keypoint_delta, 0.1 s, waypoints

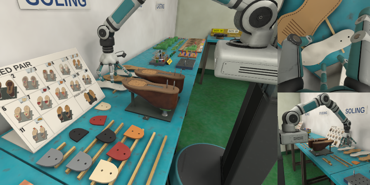R -169 345 832, 0 100 0, -35 0 -94, 91, tips 0 -56 147, 112 -36 130, 31 43 147, -31 42 146, -113 -36 129. Base. Camera 1209, 0 48 88, 100 1 0

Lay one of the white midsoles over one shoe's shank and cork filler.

R496503496497501504500499494t500500500i502499498m501502500r498503500l500499500 B500499500
